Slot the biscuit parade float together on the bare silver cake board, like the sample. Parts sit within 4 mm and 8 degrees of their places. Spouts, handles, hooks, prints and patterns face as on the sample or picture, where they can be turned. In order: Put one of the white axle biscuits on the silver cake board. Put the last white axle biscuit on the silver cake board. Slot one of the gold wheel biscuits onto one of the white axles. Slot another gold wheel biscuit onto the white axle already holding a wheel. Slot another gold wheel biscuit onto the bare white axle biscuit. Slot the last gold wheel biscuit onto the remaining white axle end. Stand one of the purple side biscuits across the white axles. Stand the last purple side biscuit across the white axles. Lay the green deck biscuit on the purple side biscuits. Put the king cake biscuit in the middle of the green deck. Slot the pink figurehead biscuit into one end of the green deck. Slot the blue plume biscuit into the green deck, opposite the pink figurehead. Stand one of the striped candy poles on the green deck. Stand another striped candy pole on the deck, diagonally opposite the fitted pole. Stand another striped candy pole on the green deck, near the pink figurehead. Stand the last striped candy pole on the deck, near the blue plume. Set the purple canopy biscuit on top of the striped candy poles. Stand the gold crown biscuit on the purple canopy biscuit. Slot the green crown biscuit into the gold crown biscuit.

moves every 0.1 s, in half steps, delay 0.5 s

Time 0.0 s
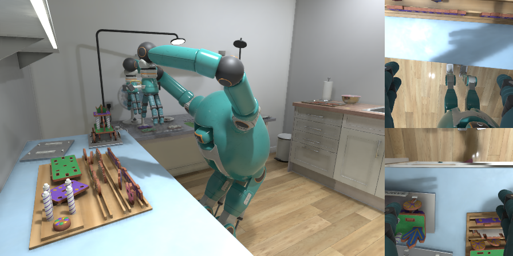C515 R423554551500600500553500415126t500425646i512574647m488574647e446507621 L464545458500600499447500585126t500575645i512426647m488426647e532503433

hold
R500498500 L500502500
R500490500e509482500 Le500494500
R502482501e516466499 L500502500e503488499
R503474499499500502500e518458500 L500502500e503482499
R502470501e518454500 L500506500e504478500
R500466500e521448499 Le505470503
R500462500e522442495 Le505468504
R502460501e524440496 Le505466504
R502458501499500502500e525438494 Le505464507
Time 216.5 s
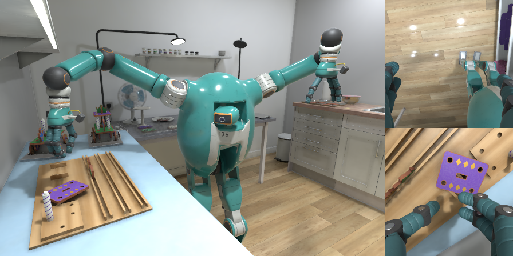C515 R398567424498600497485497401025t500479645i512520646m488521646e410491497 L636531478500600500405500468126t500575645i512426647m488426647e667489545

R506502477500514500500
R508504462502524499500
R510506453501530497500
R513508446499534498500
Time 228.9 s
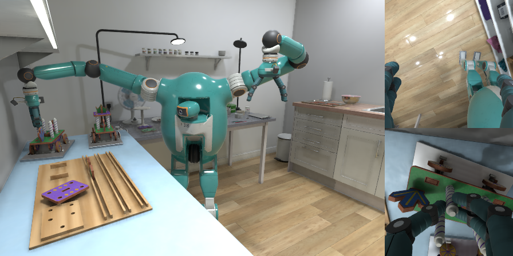C515 R312566519501600504439498579007t500489645i512512646m488513647e369501563 L582530489500600500400500502126t500575645i512426647m488426647e634489540

Rt500497500i500503500m500503500
Rt500496500i500504500m500504500
Rt500492500i500508500m500507500
Ri500505500m500505500
Ri500504500
hold
Rt500499500
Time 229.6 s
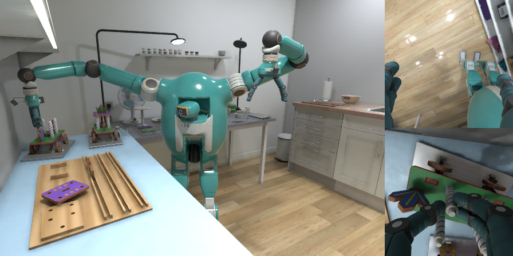C515 R312566519501600504439498579011t500486646i512514647m488515647e369501563 L582530489500600500400500502126t500575645i512426647m488426647e634489540

R500490500
R500474500
R500464500
R500464500
R500472500
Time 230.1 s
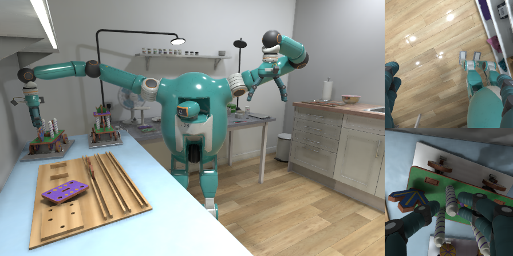C515 R312567519501600504439498579024t500479646i512520647m488521647e369501563 L582530489500600500400500502126t500575645i512426647m488426647e634489540

hold
hold
hold
R511492488500498500500t500492500i500508500m500508500
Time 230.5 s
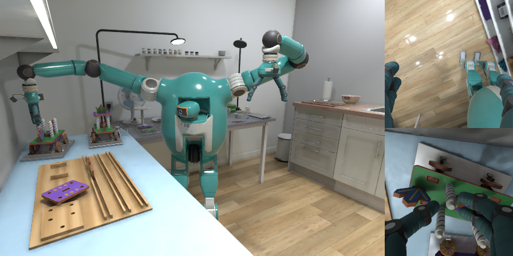C515 R312562519501600504439498579025t500479646i512520647m488521647e370500563 L582530489500600500400500502126t500575645i512426647m488426647e634489540

R522484474499496501500t500484500i500516500m500516500
R539486452497494503500t500476500i500524500m500523500
R555494436497492503500t500473500i500527500m500527500
R563504424497492503500t500473500i500528500m500527500
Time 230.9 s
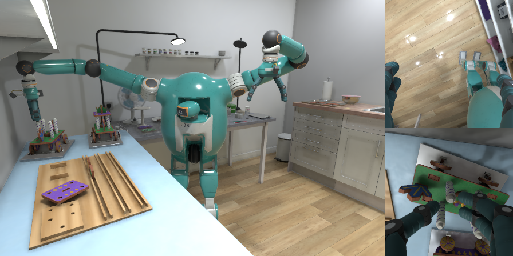C515 R312558519501600504439498579025t500479646i512520647m488521647e370500563 L582530489500600500400500502126t500575645i512426647m488426647e634489540

R565512421497492503500t500481499
R565520421496492502500t500489499i500511499m500511499
R564524423496492502500
R565526424496490502500
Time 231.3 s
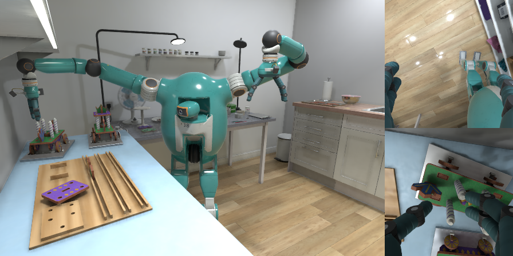C515 R317556513500600503437498577051t500465646i512533647m488534647e370499564 L582530489500600500400500502126t500575645i512426647m488426647e634489540

R565528424496490502500
R563528424496492502500
R563528424496492502500
R565528424496490502500e503524450
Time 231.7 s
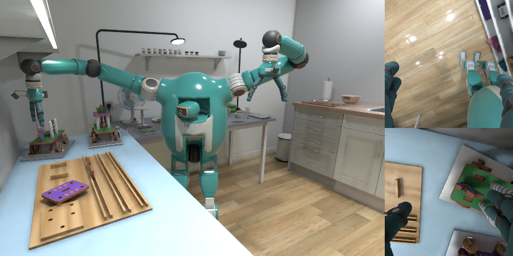C515 R331558496497600501432498573103t500439646i512560647m488559647e369500560 L582530489500600500400500502126t500575645i512426647m488426647e634489540

R565528424496490502500e507520446
R563526424496492502500e509524443
R563532424496492502500
R563530424494492503500
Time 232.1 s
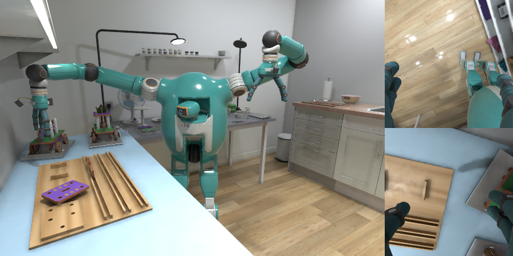C515 R345564479496600498427498569106t500438645i512561647m488561647e368506552 L582530489500600500400500502126t500575645i512426647m488426647e634489540

R564524423493490502500
R565528424496490502500
R564528426496492502500
R564528426496492502500
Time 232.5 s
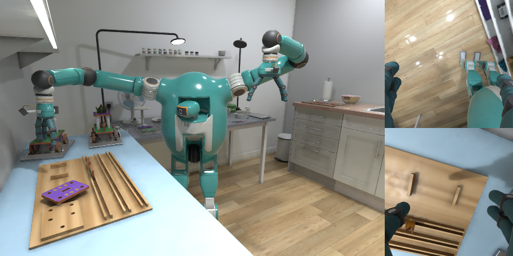C515 R360570463495600495423499563106t500438645i512561647m488561647e370511540 L582530489500600500400500502126t500575645i512426647m488426647e634489540

R564528426496492502500
R564528426494492503500
R563528427494492503500
R560528430496492502500
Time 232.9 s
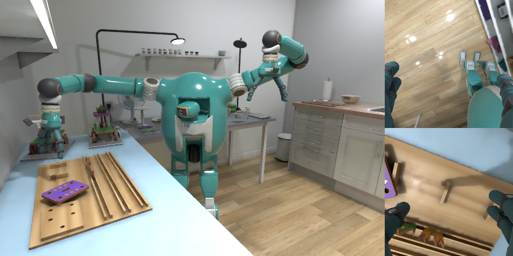C515 R376577444494599491418500557106t500438645i512561647m488561647e376520521 L582530489500600500400500502126t500575645i512426647m488426647e634489540

R552530439497492503500
R535528456497494503500
R520526475
R508516491
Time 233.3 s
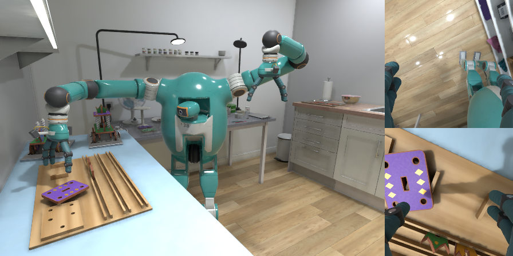C515 R388583429493599488415501553106t500438645i512561647m488561647e383524510 L582530489500600500400500502126t500575645i512426647m488426647e634489540

hold
hold
R497510500499500499500
R496520502
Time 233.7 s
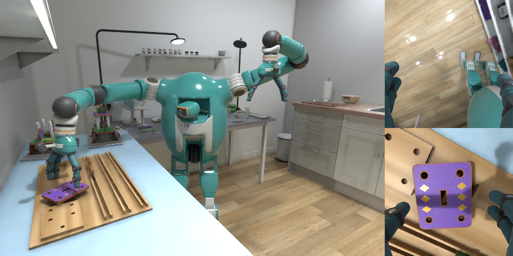C515 R399589416492599486412500548106t500438645i512561647m488561647e395529498 L582530489500600500400500502126t500575645i512426647m488426647e634489540

R496524502
R500520500e501502501
R500512500
R501504499
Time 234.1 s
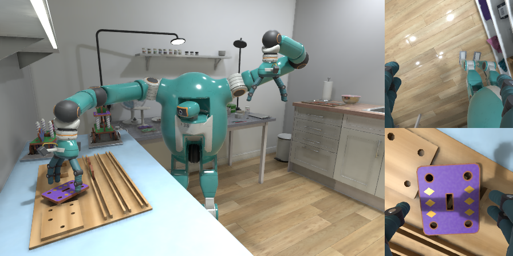C515 R400591415492599485412500548106t500438645i512561647m488561647e397531498 L582530489500600500400500502126t500575645i512426647m488426647e634489540

hold
hold
Rt500508500m500496500
Rt500515500m500488500
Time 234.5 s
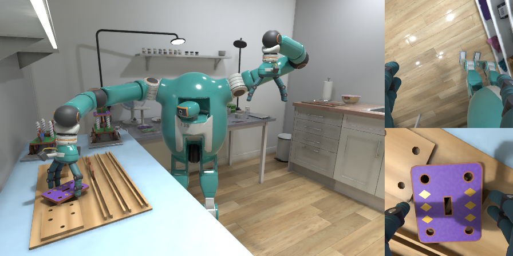C515 R399596415493599485412501548107t500438645i512562646m488561647e396532498 L582530489500600500400500502126t500575645i512426647m488426647e634489540

Rm500488500
Rt500500501i500496501m500499501
Rt500498501i500495501m500498501
hold
Rt500502500i500494501m500496501
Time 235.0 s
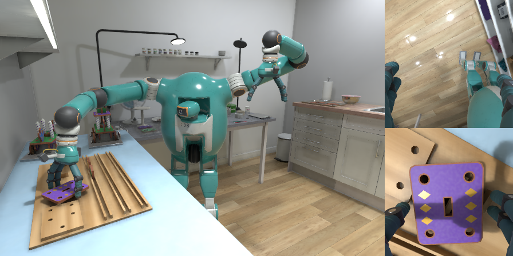C515 R399596415492599485412501548106t500439645i512563646m488561647e397532498 L582530489500600500400500502126t500575645i512426647m488426647e634489540

Rt500503500i500493501m500495501
Rt500504500i500491501m500494501
hold
R504502498499498499500i500492501
R504502498
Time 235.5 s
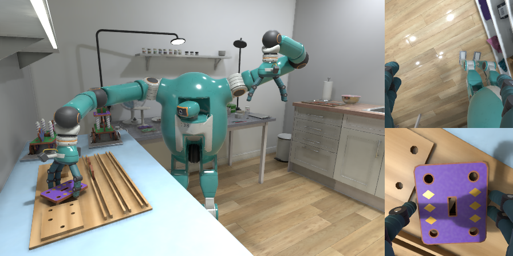C515 R399596415492599485412501548095t500448646i512561646m488558647e397532498 L582530489500600500400500502126t500575645i512426647m488426647e634489540

Rt500502500i500492501m500495500
Rt500503500m500495500
Rm500495500
Rt500504500i500492501
Rm500494501
R500498500
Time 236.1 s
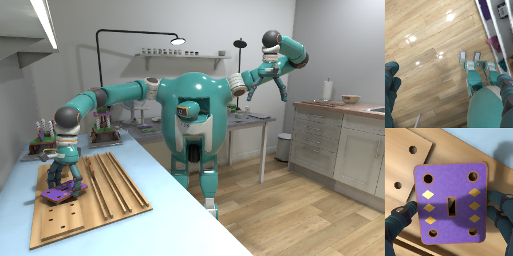C515 R399596415492598484412501547091t500450646i512560646m488556647e397532498 L582530489500600500400500502126t500575645i512426647m488426647e634489540

R495486509
R484472523499496499500t500504500
R465464546500490500500t500505500i500497500m500494500
R450464568500486500500t500506500
R442464580500486500500
R440466584501484499500i500497500
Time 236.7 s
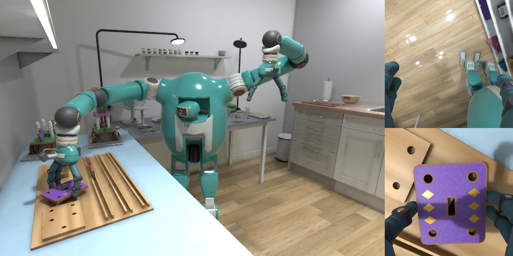C515 R399596415492598484412501547089t500450646i512557647m488555647e396532498 L582530489500600500400500502126t500575645i512426647m488426647e634489540

R439468585501484499500
R439468585500484500500
R439466585500484500500
R439466583500484500500
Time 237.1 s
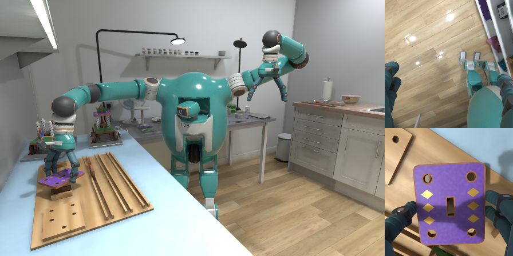C515 R391588427494598483408501540088t500450646i512555647m488554647e386528508 L582530489500600500400500502126t500575645i512426647m488426647e634489540

R439466583500484500500
R440466584501484499500
R440468584503484500500
R439468585501484501500t500507499m500494500
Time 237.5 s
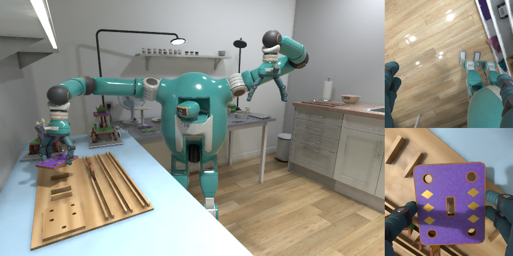C515 R378581446496598482404501529087t500450646i512555647m488554647e373520528 L582530489500600500400500502126t500575645i512426647m488426647e634489540

R439468585500484500500
R440466584500484500500
R439466583500484500500e516462562
R439466583500484500500e515472558
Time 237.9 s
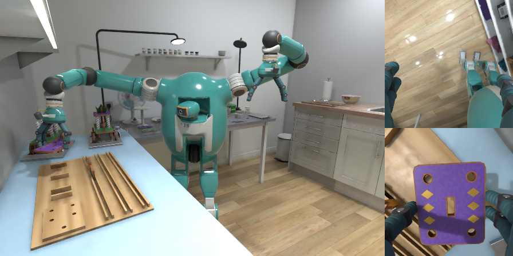C515 R364573464498598482401501517087t500450646i512555647m488554647e368510547 L582530489500600500400500502126t500575645i512426647m488426647e634489540

R440468584503484500500
R439468585501484501500
R439470585500484500500
R439470585500484500500
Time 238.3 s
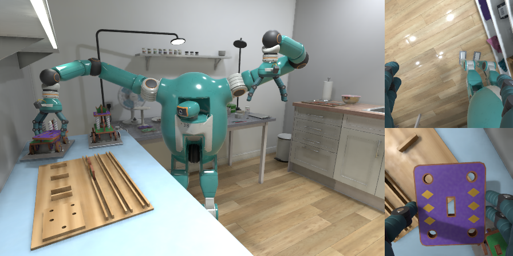C515 R351566483499598481400500504087t500450645i512555647m488555647e370498563 L582530489500600500400500502126t500575645i512426647m488426647e634489540

R438480587501482501500
R438490587501482501500
R440498584500484500500
R444506577500486500500
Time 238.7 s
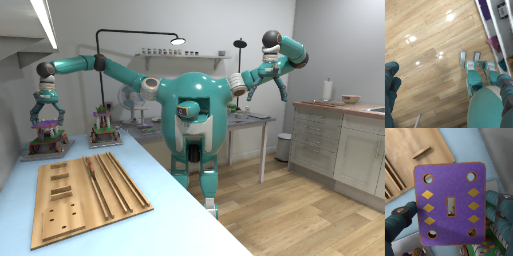C515 R338559502502598481400500492087t500450645i512555647m488555646e374492575 L582530489500600500400500502126t500575645i512426647m488426647e634489540

R461516554501490501500
R478522532501494501500
R491514513501496501500
hold
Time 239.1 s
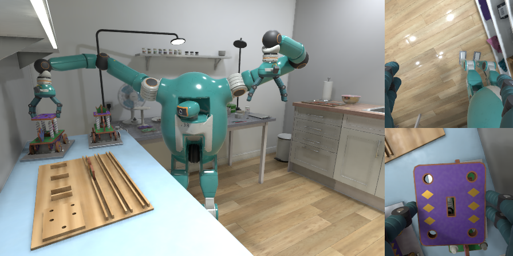C515 R324555521504598481402500480087t500450645i512555647m488555646e376490581 L582530489500600500400500502126t500575645i512426647m488426647e634489540

hold
hold
R500504500497500500500
R500506500496500499500
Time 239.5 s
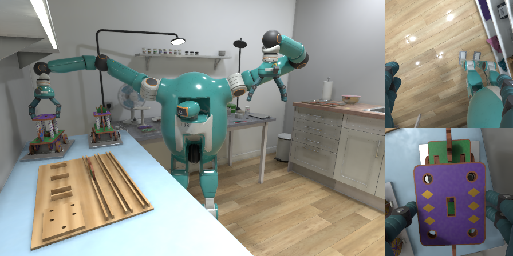C515 R317558531505598482404500473087t500450645i512555647m488555646e376492583 L582530489500600500400500502126t500575645i512426647m488426647e634489540

R500506500496500499500
R500508500496500499500
R500510500
R500510500
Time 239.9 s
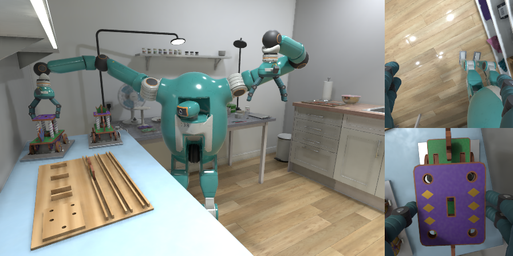C515 R317559531505598482404500473087t500450645i512555647m488555646e376492583 L582530489500600500400500502126t500575645i512426647m488426647e634489540

R500512500
R500512500
hold
hold
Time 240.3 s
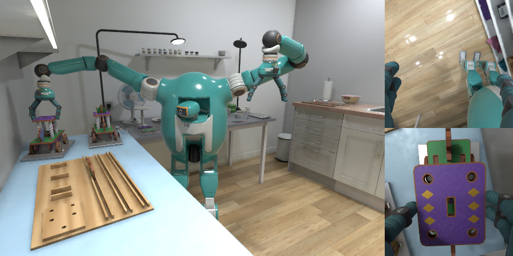C515 R317561531506598479404500473087t500450645i512555647m488555646e376493583 L582530489500600500400500502126t500575645i512426647m488426647e634489540

R500502500t500505500i500497500m500494500
Rt500502500i500499500m500498500
Rt500499500i500501500m500501500
Rt500498500i500502500m500502500
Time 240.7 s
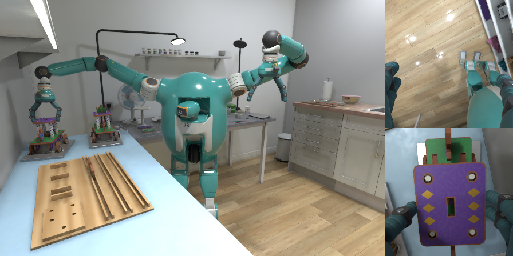C515 R317563531506597478404499473087t500451645i512555646m488555646e375493583 L582530489500600500400500502126t500575645i512426647m488426647e634489540

Rt500497500i500504500m500503500
Rt500496500i500505500m500504500
Rt500492500i500504500m500504500
Ri500501500m500502500
Ri500499500
Rt500497500
R500498500
R500490500
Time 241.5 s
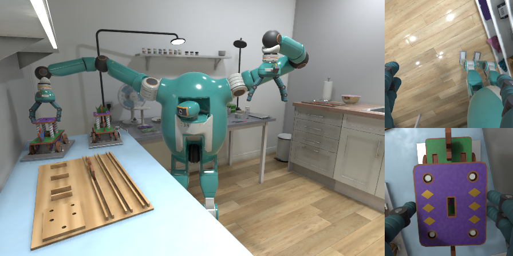C515 R317563531506598479404500473094t500447645i512559646m488558646e375493583 L582530489500600500400500502126t500575645i512426647m488426647e634489540

R500480500
R500476500
R500478500
R500488500
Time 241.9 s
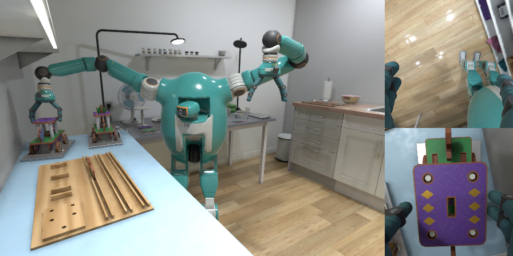C515 R317563531506598479404500473102t500441645i512560646m488560646e375493583 L582530489500600500400500502126t500575645i512426647m488426647e634489540

hold
R500500500
hold
R501498499t500505500i500495500m500495500
